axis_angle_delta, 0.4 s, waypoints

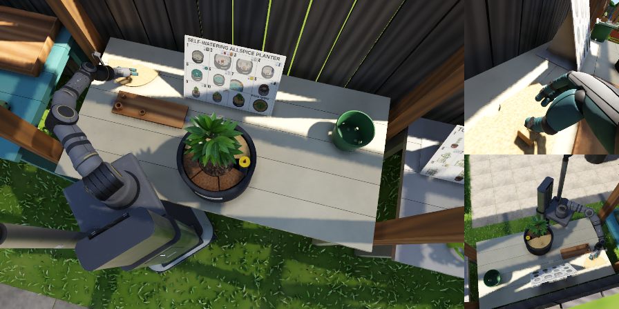R 582 -253 66, 41 -31 -86, -60 -80 0, 30, tips 12 18 105, 17 60 105, 3 61 105. Base. Camera -341 -247 1395, 24 -14 -96, -52 -85 0

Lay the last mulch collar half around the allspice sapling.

position: 1.1 1.6 -1.9; rotation: -0.06 -0.56 -0.83 12.3; gripper: 3.0; thumb: 0.0 0.0 0.0; index: 0.0 0.0 0.0; middle: 0.0 0.0 0.0
base: 0.0 0.0 0.0
